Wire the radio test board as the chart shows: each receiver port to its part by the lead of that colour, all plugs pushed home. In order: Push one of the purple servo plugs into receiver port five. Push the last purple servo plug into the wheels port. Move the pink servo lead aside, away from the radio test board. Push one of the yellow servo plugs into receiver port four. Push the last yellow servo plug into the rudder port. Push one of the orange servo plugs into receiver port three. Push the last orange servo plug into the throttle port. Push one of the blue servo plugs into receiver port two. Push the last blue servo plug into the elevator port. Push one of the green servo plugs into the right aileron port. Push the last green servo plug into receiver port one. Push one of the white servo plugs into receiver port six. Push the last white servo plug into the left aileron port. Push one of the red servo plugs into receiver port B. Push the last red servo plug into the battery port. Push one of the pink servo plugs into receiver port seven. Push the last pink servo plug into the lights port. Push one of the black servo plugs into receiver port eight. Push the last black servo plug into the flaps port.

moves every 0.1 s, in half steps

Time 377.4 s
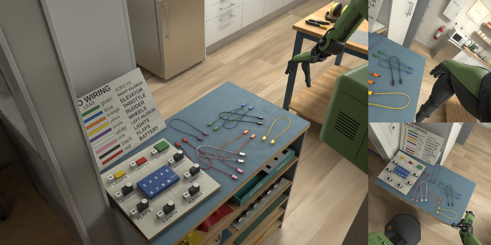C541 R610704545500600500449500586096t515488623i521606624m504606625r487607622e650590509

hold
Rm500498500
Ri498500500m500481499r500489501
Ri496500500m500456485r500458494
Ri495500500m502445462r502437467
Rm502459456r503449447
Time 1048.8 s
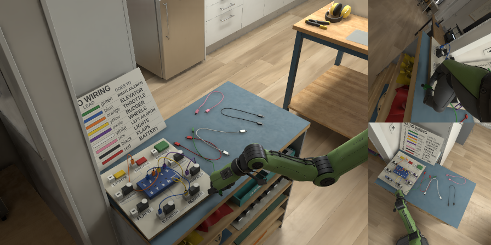C541 R522759445489595530406499466002t518534606i519558608m507545563r489542557e614741450

R498516500501502471500
R500516500501502475500
R500514500
R500512500t500504499i501495497
R500508500500500500500
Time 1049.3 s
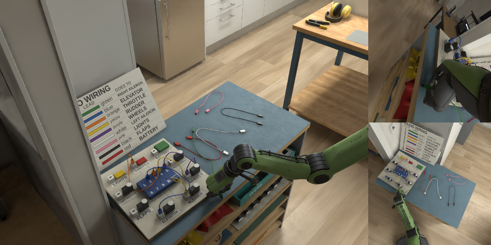C541 R522763446507595530407517467002t518534606i519557608m507545563r489542557e609736449

hold
R500500500
hold
hold
hold
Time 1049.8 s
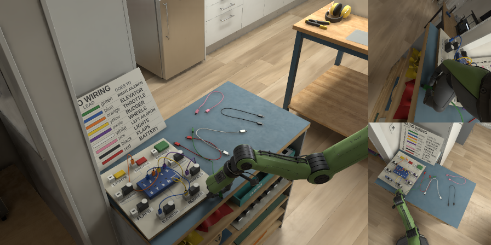C541 R522764446507595530407517467002t518533607i519557608m507545563r489542557e609736449

R502500502
hold
hold
hold
Rt500503499i500498499
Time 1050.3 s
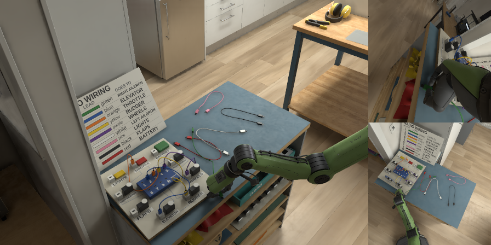C541 R523764446507595530407517468002t518533607i519557608m507545563r489542557e609736449

Rt501500500i500499500
Rt500498500i500502500
Rt500497500i500503500
Rt500495500i500507500m500500501r500500501
Rt500497500i499507500m500499505r500499505
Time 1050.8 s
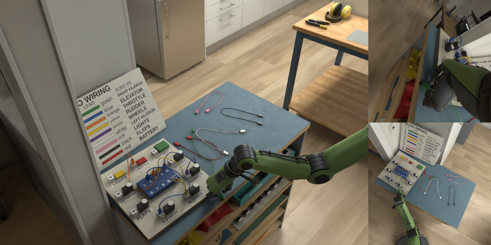C541 R523764446507595530407517468007t518530607i519560608m507545563r489542557e609736449

Rm500500506
Rt499500499m500500506r500499506
R500496500i499500500m500500506r500499505
R500490500i499500500
R500480500m500500503
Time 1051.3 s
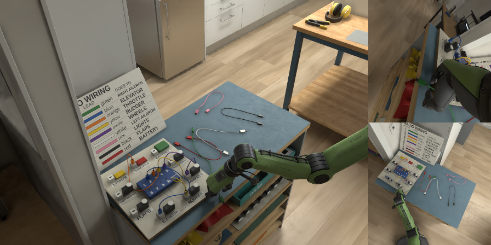C541 R523763446507595530407517468010t517529606i518565608m507544573r490540565e609736449

R500472500
R500466500
R500458500
R500464500
R500480500
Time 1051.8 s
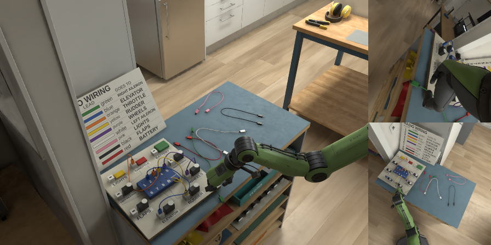C541 R523754446507595530407517468010t517529606i517565608m507544574r490540566e606733449

hold
hold
hold
hold
hold
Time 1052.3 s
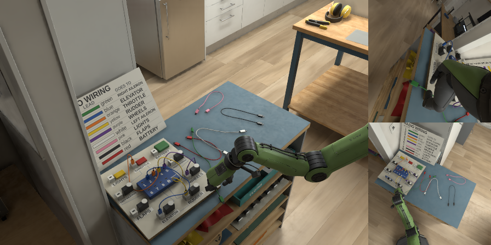C541 R523754446507595530407517468010t517529606i517565608m507544574r490540566e606733449

hold
hold
hold
hold
hold
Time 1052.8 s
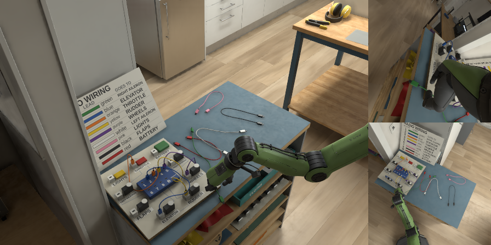C541 R523754446507595530407517468010t517529606i517565608m507544574r490540566e606733449

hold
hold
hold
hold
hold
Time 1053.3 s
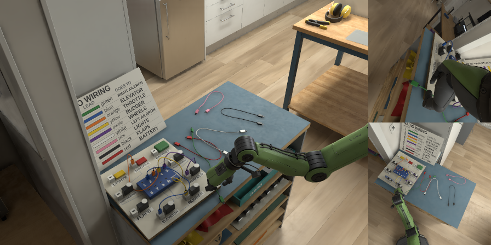C541 R523754446507595530407517468010t517529606i517565608m507544574r490540566e606733449

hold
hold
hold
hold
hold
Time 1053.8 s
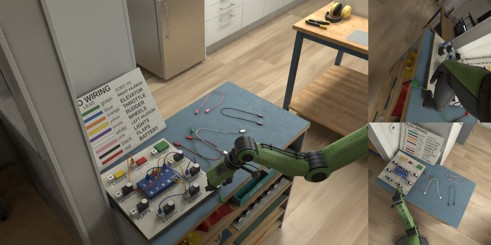C541 R523754446507595530407517468010t517529606i517565608m507544574r490540566e606733449

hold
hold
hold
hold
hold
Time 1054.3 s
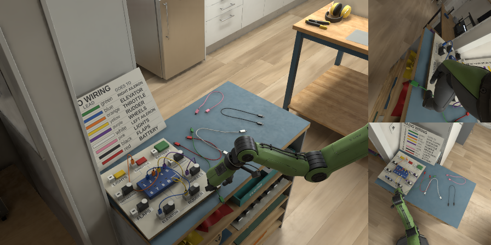C541 R523754446507595530407517468010t517529606i517565608m507544574r490540566e606733449

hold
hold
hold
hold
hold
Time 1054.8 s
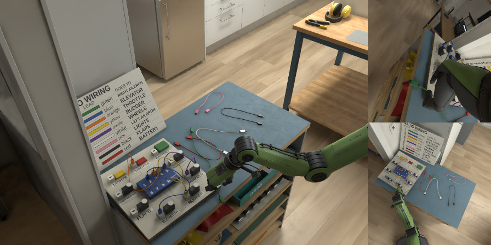C541 R523754446507595530407517468010t517529606i517565608m507544574r490540566e606733449

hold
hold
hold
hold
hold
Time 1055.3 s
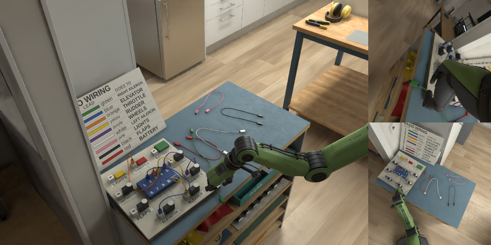C541 R523754446507595530407517468010t517529606i517565608m507544574r490540566e606733449

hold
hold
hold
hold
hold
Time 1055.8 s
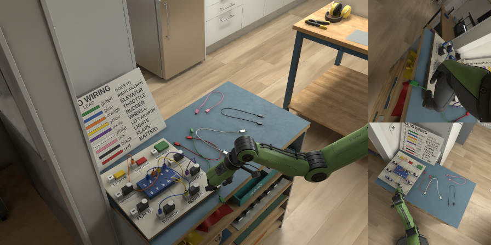C541 R523754446507595530407517468010t517529606i517565608m507544574r490540566e606733449

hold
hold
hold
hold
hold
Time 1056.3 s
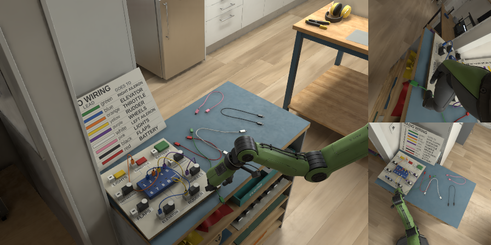C541 R523754446507595530407517468010t517529606i517565608m507544574r490540566e606733449

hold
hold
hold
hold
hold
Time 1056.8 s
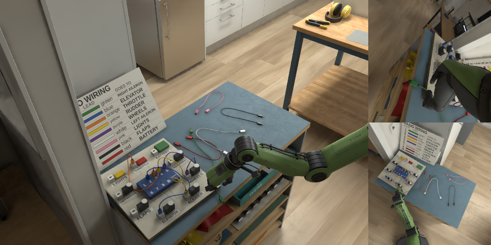C541 R523754446507595530407517468010t517529606i517565608m507544574r490540566e606733449

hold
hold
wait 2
Rt500498503i499502504
Rt501491511i498512513
Rt502476518i497527517
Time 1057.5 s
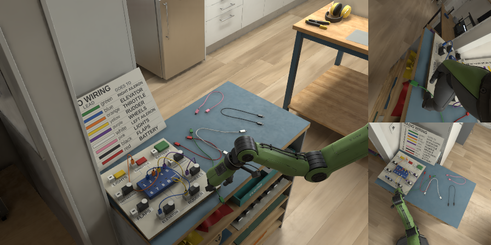C541 R523754446507595530407517468020t518524614i516573618m507544574r490540566e606733449

Rt498465514i499535511
Rt498470505i501523503
Rt497482499i501513498
hold
Rt499497499
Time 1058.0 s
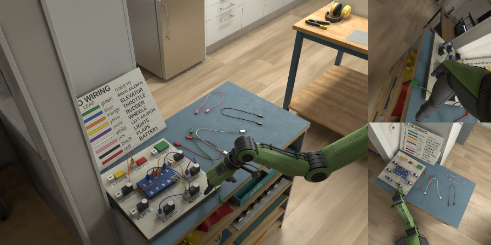C541 R523754446507595530407517468071t515488623i515605624m507544574r490540566e606733449

hold
Rt500504501i500498500
R500492500t500514502i500490502
R500482500t500516501i500488501
R500470500500500500500t500513500i500485501
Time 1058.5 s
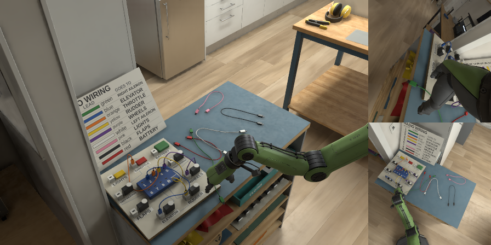C541 R523751446507595530407517468052t515502625i515594625m507544574r490540566e605733449

R500464500t500510499i500488500
R500470500t500513500i500487500
Rt500516500i500488500
Rt500513500i500488500
Rt500509500i500488500
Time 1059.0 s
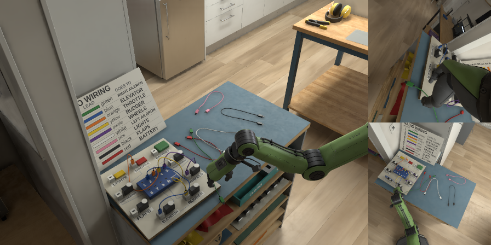C541 R523747446507595531407517468023t515521624i515575625m507544574r490540566e603731449

Rt500508500i500488500
Rt500508500i500495500
Rt500503500i500495500
Rt500503500i500497500 B501500504
Rt500502499i500495499 B505500515
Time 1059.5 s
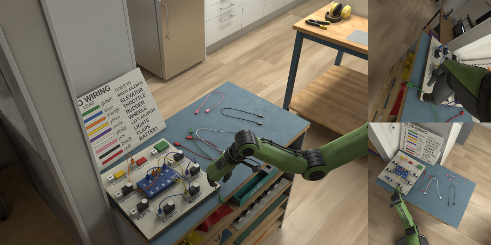C541 R522747445507595531407517467012t515528624i515565626m507544574r490540566e603731448

Rt500502500i500498500 B511500531
R497502494t500502499i500497499 B517501546
Rt499500500i500501500 B521501556
B523501560
R500498500 B523501561
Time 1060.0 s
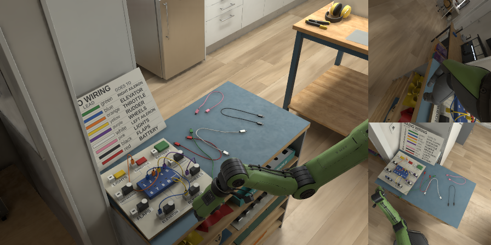C541 R508747407501595531416517449009t515530624i516563625m507544574r490540566e589731430

B522501558
B518500550
B513500537
B507500521
R503498506
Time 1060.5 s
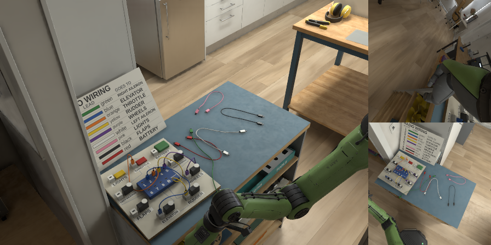C541 R502747380497595531424518438009t515530624i516563625m507544574r490540566e578730411

hold
hold
hold
hold
hold
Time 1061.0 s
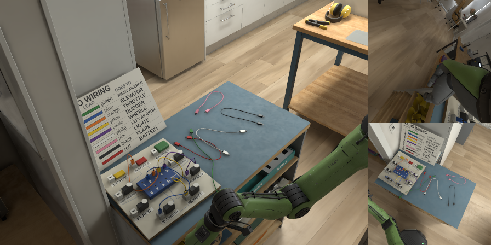C541 R503747381496595531424517438009t515530624i516563625m507544574r490540566e578731411

hold
hold
R506500521496508509500
R512500540491518516500
R515500548486524521500
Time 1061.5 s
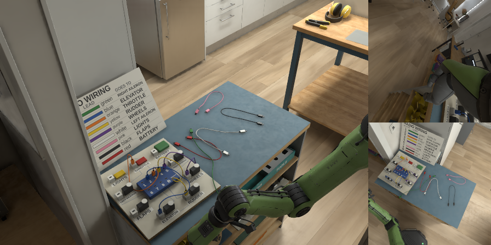C541 R504747385491596528418509443009t515530624i516563625m507544574r490540566e581734415

R514498542484524521500
R513500536482524522500
R513500534479522520500
R513500534479520520500
R511500535478520523500
